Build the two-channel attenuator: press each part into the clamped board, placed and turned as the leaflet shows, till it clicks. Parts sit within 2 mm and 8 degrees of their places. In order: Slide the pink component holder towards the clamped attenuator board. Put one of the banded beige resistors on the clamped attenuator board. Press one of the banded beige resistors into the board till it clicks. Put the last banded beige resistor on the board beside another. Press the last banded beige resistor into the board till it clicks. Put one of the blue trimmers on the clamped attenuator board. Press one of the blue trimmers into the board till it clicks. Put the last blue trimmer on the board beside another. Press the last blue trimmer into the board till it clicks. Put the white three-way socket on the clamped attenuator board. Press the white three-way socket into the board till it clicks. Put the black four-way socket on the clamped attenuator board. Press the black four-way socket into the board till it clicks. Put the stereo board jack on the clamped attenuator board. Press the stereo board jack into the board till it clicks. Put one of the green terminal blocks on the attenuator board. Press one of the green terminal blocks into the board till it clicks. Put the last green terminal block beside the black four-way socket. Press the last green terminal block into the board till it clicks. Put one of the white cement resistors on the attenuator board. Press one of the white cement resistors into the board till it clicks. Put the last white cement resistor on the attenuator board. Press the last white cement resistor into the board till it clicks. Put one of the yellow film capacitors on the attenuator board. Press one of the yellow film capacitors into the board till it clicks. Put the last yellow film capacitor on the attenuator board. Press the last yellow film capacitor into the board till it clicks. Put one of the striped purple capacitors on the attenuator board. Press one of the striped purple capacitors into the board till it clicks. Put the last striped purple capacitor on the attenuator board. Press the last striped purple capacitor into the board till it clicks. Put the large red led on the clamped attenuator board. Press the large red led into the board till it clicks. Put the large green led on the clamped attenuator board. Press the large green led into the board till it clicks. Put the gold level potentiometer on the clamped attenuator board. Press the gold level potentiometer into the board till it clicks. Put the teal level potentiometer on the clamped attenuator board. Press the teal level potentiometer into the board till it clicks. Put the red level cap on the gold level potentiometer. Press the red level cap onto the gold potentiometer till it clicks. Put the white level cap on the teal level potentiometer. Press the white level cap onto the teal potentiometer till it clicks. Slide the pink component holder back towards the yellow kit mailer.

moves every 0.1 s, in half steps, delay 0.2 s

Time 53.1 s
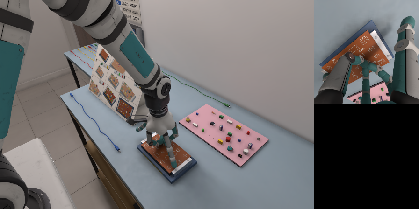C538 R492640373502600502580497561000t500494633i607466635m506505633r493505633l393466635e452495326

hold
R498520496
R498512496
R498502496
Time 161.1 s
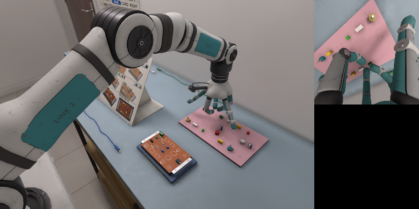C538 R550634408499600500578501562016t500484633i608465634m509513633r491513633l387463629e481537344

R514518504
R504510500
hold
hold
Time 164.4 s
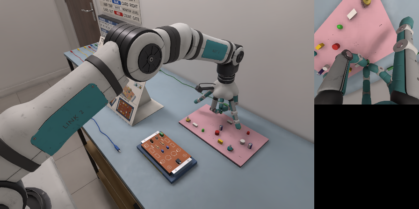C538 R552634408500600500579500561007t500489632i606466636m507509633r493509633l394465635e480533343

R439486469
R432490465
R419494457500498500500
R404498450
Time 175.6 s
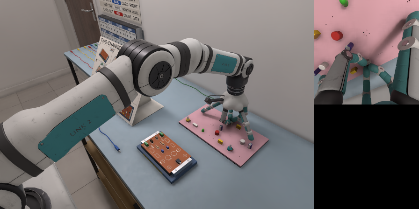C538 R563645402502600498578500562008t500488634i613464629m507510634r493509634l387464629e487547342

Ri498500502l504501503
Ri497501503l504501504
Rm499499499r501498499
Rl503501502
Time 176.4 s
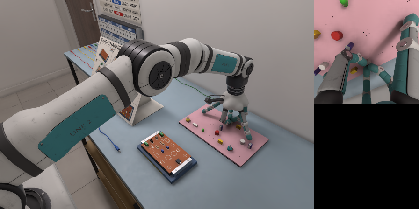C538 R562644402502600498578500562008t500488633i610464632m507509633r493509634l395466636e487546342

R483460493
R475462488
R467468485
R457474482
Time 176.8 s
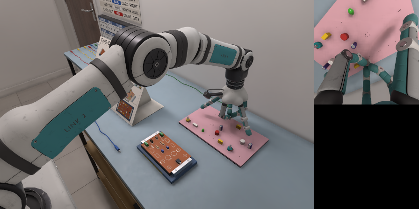C538 R559636401502600498578500562008t500488633i610464632m507509633r493509634l396466636e484537341

R448480478
R438486475499500502500
R428490472
R417494467
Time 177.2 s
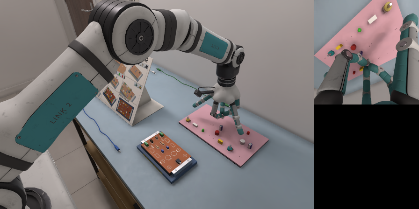C538 R548632396502600498578500562008t500488633i610464632m507509633r493509634l396466636e478523338

R408496462
R397496458
R389498456499502502500
R389500456
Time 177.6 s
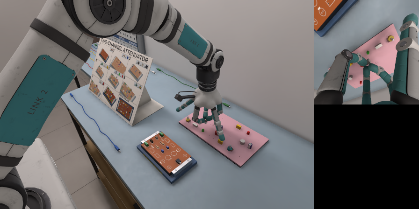C538 R528632389502600498578500562008t500488633i610464632m507509633r493509634l396466636e467509333

R399502459
R414504465
R428510472
R448516478
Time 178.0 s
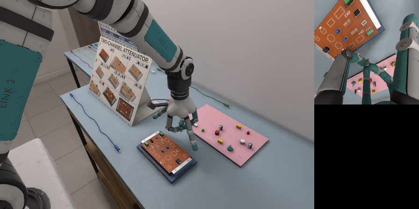C538 R505632380502600498579500561008t500488633i610464632m507509633r493509634l396466636e456498328

R466520482
R483520490
R495516497502500501500
R499508497
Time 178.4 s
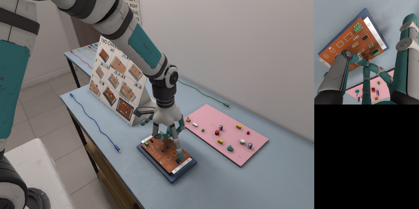C538 R497636377502600497579500561008t500488633i610464632m507509633r493509634l396466636e453497327

hold
hold
hold
hold
R500500500500498500500
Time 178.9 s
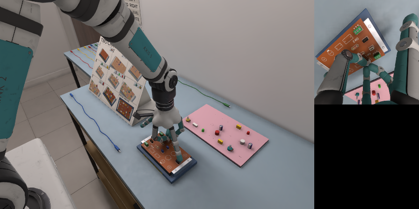C538 R497638377501600498579500561008t500488633i610464632m507509633r493509634l396466636e454497328

hold
R499502497
R500502496
R499502497
R499502497
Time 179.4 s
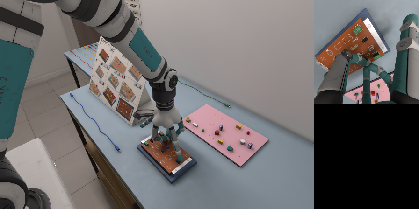C538 R497639377501600498578500562008t500488633i610464632m507509633r493509634l396466636e454498328

hold
hold
Rr501499499l495499496
Rt500501500l499500499
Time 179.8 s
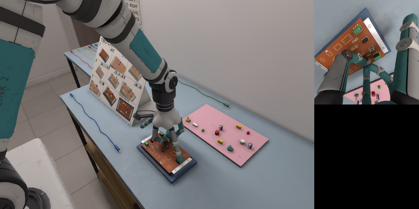C538 R497639377501600498579500562008t500488633i610464632m507509633r493509634l396466636e454498328

Rt500499500m500501500r500501500l500500501
Rm501501500r499501500
Rt500498500
Rt500498500m501501500r499501500
Rt500498500m501502500r499502500
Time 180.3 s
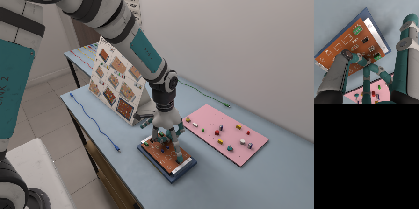C538 R497639377501600498579500562010t500486633i610464632m508510633r492510634l395466636e454498328

Rr499502500
Rl503501502
R499494497
R498492496l499499500
R498492496l501500501
R497492498i502500498l496499497
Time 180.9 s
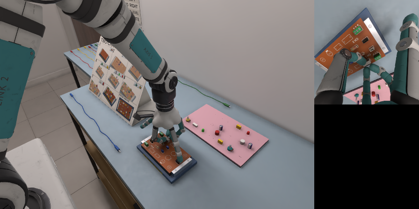C538 R497639377501600498579500562014t500485633i610464632m509512633r491512634l397466637e454498328

Ri502499498m500500499r500500499l493498495
R499496497i503499497l492498493
Rt500502499m498498499r502497499l493498494
Rt500506500m497496500r503496500
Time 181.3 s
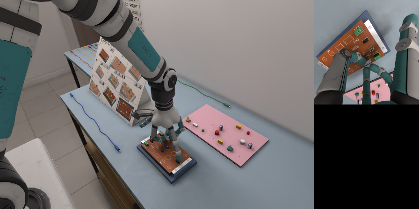C538 R496638377501600498578500562014t500485633i610464632m509512633r491512633l392465633e453497328

Rr503496500
Rt500505500m497496500r503496500
Rt500505500m496496500r504495500
Rt500505500m496495500r504495501
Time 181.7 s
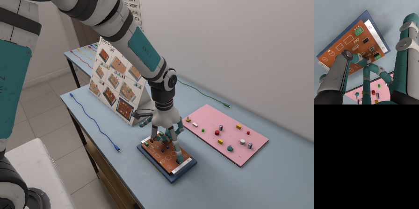C538 R496638377501600498579500562006t500490633i610464632m507509633r493509633l388463630e453497328

Rt500502500m496496500r504497500
Rt500502498i501500499m497498497r504498497l501500501
R499500497t500503498i500500499m496498497r504497497l502501502
R499504497i499500500l503501503
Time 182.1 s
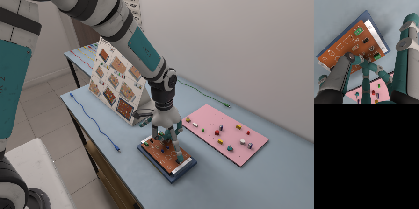C538 R496638377501600498579500562000t500493634i610464632m506506635r494505636l387463629e453497328

R499508497
R501510498m496498497
R499516497i503499497
R498520496t500502498m497499498l501500501
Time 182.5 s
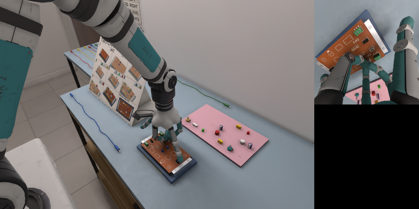C538 R496639377501600498579500562000t500494634i606465636m506505634r494504634l390464632e454498328

R498522496i504499497m496499498
R498522496
R496520495
R496512495
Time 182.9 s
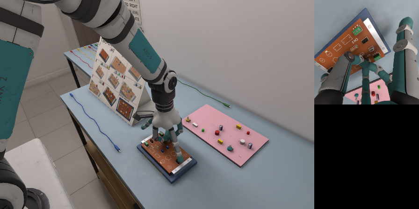C538 R497639377502600499579500562000t500493632i607465635m506504632r494504633l391464633e454498329

R496502495
R496492495
R498484496
R499478497t500500499i501500499m498501498r502501498l499500499
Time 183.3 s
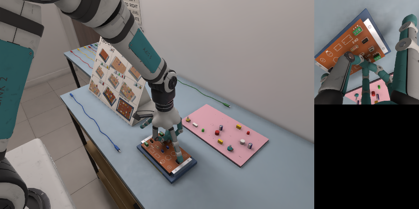C538 R496639377501600498579500562000t500493633i609465633m506505634r494505635l391464633e454498328

R500476496t500495500i503499497m501505499r499505498l498499498
R500480496t500491499i504499496m503507498r496509499l496499497
R499488497i504499496r497507499
R500492500t500495500m502504500
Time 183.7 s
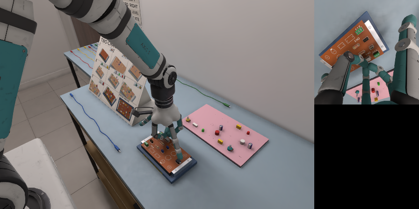C538 R496634377501600498579500562006t500489633i609465633m508509633r493508633l390464632e452496326

R501496498r499502499
hold
hold
R510498506
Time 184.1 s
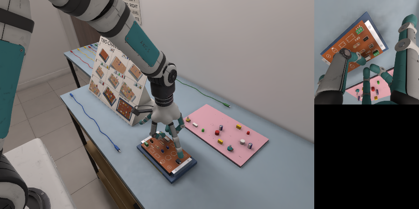C538 R496634377501600498579500562016t500484633i609465633m509513632r491513633l388463629e452495326

R525498517
R541500529
R553500540502500501500t500499500m500501500
R567500551
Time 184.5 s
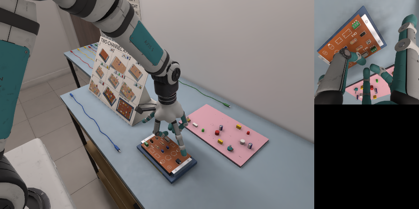C538 R502634381501600498578500562016t500484633i609465633m509513632r490513632l387463629e455498328

R578500557503500499500
R573504553503500499500
R563508546
R550512537503500499500
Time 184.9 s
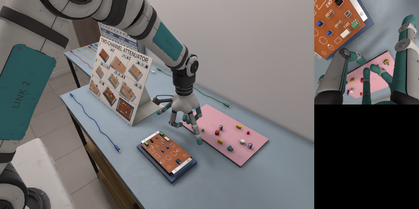C538 R517634393500600499579501562017t500483633i609465633m509513633r490513632l387463629e463508335

R538516527
R521518515
R510516506
R504508500
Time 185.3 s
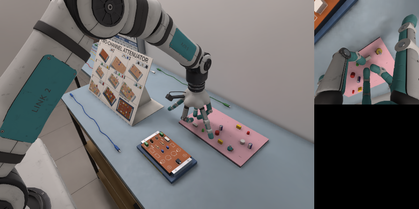C538 R526638400500600500579500562017t500483633i609465633m509513633r490513632l387463629e469516340

hold
R499498497
hold
R499500497
R499508497
R499516497500502500500
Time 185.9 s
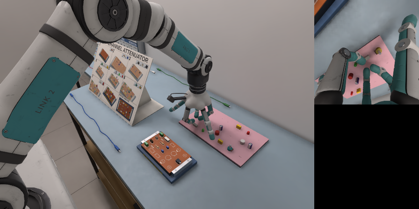C538 R527639400501600500579500562017t500483633i609465633m509513633r490513632l387463629e469517340

R499522497
R499520497
R499514497
R499508497
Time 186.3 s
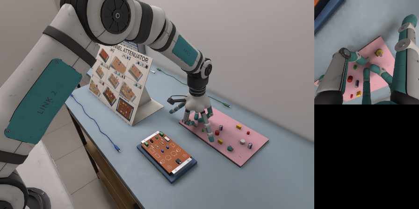C538 R526644400500600500579500561017t500483633i609465633m509513633r490513632l387463629e471519341

R499504497
hold
Rt500502500m499499500r501499500
Rt500505500m497496500r503496500
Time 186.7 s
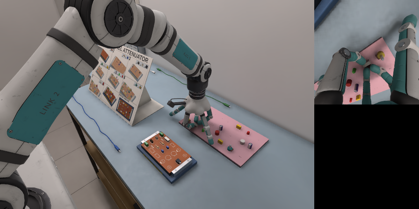C538 R527646400500600500579500561017t500483633i609465633m509513633r490513632l387463629e471520342

hold
Rt500505500m497496500r503496500
Rt500505500m497496500r503496500
Rt500501499m499499499r501499499
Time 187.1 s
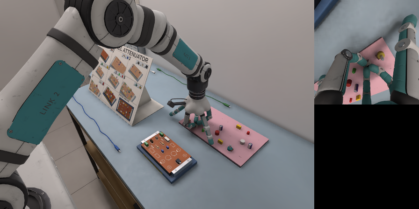C538 R527646400501600500579500561009t500488633i609465633m507510633r493510633l387463629e471520342

Rt500501498i502499498l502501502
Ri501499499l504501504
Rm499498498l505502504
Rl504501504
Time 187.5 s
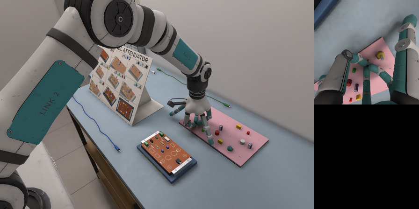C538 R527646400501600500579500561009t500488632i609465633m507510633r493510633l389464630e471520342

hold
R499496497
R499484497
R498470496t500501500i500501500l499500499
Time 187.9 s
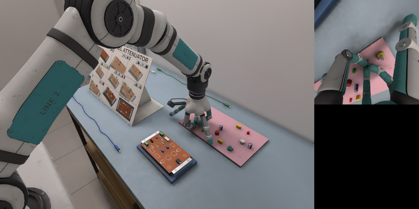C538 R526645400500600500579500561009t500488632i609464633m507510633r493510633l392465634e471520342

R493460491m499499499
R488458488
R479464481i502499498l501500500
R472470477t500501499l502501501
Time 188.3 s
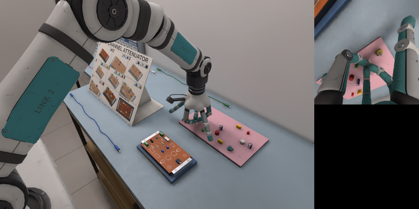C538 R525638399501600500579500561008t500488633i607466635m507510633r493510633l392465633e468515339

R464474470
R459480467
R452486460
R442490452499500502500
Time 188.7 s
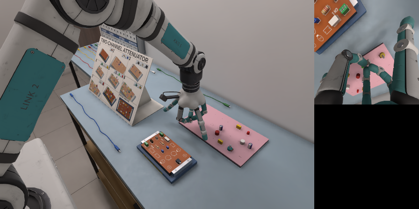C538 R517633393501600500579499561008t500488633i607466635m507510633r493510633l394466634e463507334

R430492442
R419496436501498503500
R416500434
R419502433
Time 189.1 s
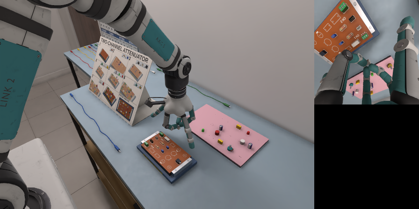C538 R502632381500600500579500562008t500488633i607466635m507510633r493510633l394466634e454497327

R428506441
R441510451
R458516466
R474520478
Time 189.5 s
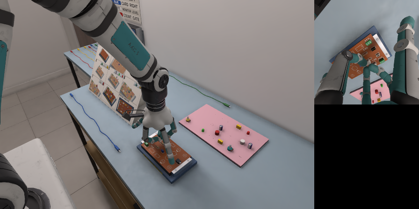C538 R486633369500600500579500562008t500488633i607466635m507510633r493510633l394466634e446491320

R487520487
R495516492
R499508497
hold
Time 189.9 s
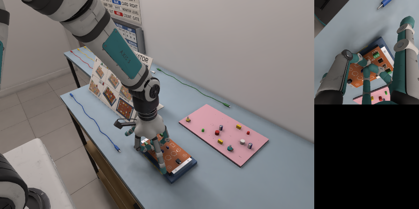C538 R482638366499600500579501562008t500488633i607465635m507510633r493510633l394466634e447491321

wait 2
R499500497
hold
R499502497
R499502497
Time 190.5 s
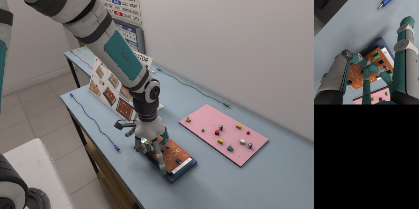C538 R482638366499600500579501562008t500488633i607465635m507510633r493510633l394466634e447492321

R501502498
R501502498
hold
hold
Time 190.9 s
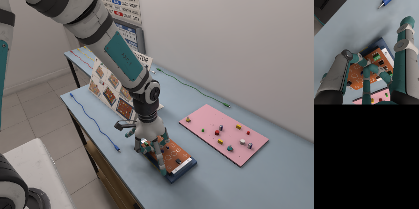C538 R483639366499600500579501562008t500488633i607465635m507510633r493510633l394466634e447492322

hold
Ri501500499
Rt500500499i501500500m499500500r500499500
Rt500499500m500501500r500501500
Rm501501500r499501500
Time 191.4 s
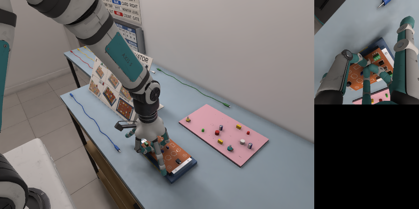C538 R483639366499600500579501562008t500488633i606466635m507510633r493510633l394466634e447492322

Rt500498500i501500500m501502500r499502500
Rt500498500i503499498m501502500l497499498
Rt500498500i504498496m501501500l495498496
Ri504498496l495498496
R499498495
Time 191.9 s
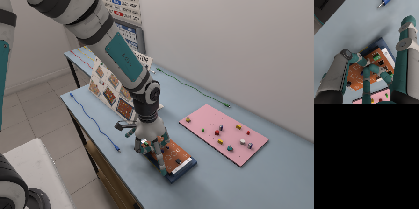C538 R483639366499600500579501562012t500486632i608465634m508512633r492512633l392465633e447492322

R499494495i503499497l498499498
R498490496
R498490496
R499492497l499500499
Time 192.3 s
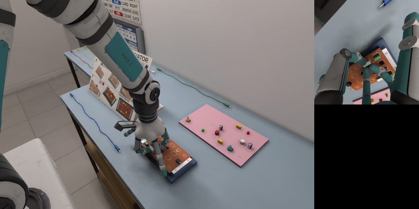C538 R482639366499600500579501562013t500485632i612464630m509512633r491512633l388464630e447491321

hold
hold
Rt500502500m499498499r501498499
Rt500505500m497495499r503495499
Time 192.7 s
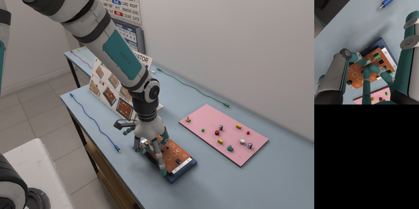C538 R482638366499600500579501562013t500485632i613463629m509512633r491512633l387464629e446491321

hold
Rt500505500m497496500r503496500
Rt500505500m497496500r504496500
Rt500505500m496496501r504496501
Rt500501500m497498500r503498500
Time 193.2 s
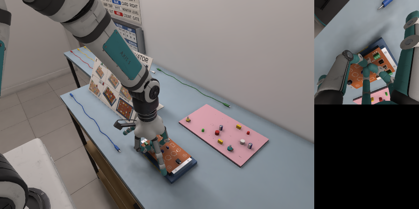C538 R482638366499600500579501562003t500491633i613463629m507508633r493507633l387464629e446491321

Rt500502499i498501502m497498498r503498498l502500502
R499500497i496501504m496498496l503501503
R499504497t500503498m496498497r504498497
R499508497i496501504l504501504
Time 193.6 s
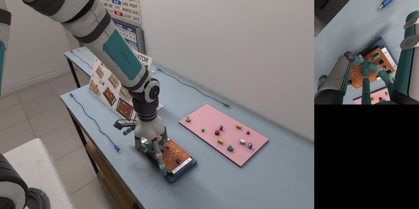C538 R482638366499600500579501562000t500493633i612464630m507506635r494505635l388464629e446491321

R499510497i499501501l504501503
R499514497
R499520495t500502499l501500501
R499522495l501500500
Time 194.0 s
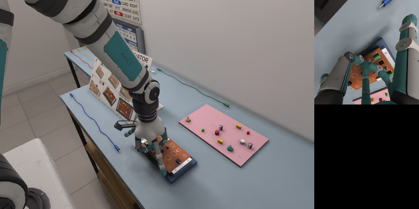C538 R482639366500600500579500562000t500494633i608465633m506505633r493504633l392465634e447492322

hold
Rl501501501
R498512496
R498502496
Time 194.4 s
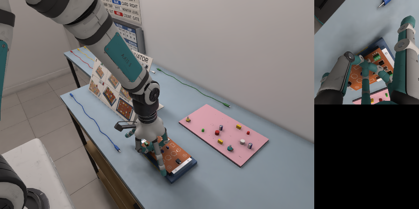C538 R482639366500600501579500562000t500493632i607466634m506505632r493504632l394465635e448492322

R499492495
R499484495
R499478497t500499499i503499497m498501498r502501498l499499499
R499476497t500494499i504498497m501504498r499505498l496498496
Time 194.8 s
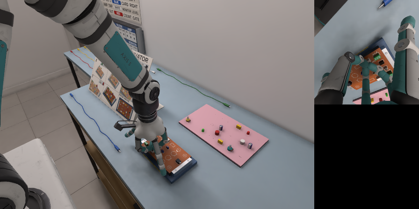C538 R482638366499600500579501562000t500494633i607466634m506506634r494505634l393466635e446491321

R499480497t500491500i506498494m503507499r497507499l494498495
R499486497t500492500i504499497m503506499r497507499
Ri503499497l497499497
Rm501502500r499502500
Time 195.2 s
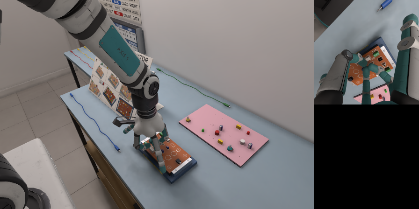C538 R482634366499600500579501562012t500486633i611464631m508511633r491511633l388464630e444490318

hold
hold
R515498502
R533496508
R555496514
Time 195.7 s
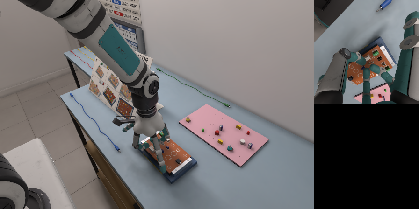C538 R482634366499600500578501562016t500484632i612464629m509513632r490513632l388463629e445490318

R574498520
R595498528
R611498533
R620498536
